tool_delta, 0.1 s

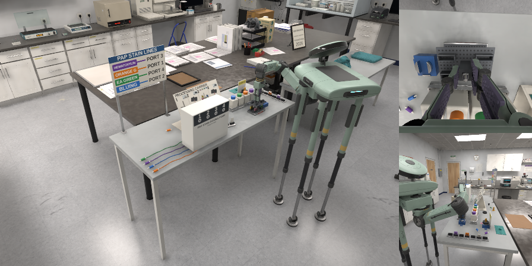R 458 1010 2030, 0 100 -1, -74 -1 -67, 22. Base. Camera 2023, 0 55 83, 100 1 0

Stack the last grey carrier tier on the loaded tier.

R500500512500500500478 B500500500
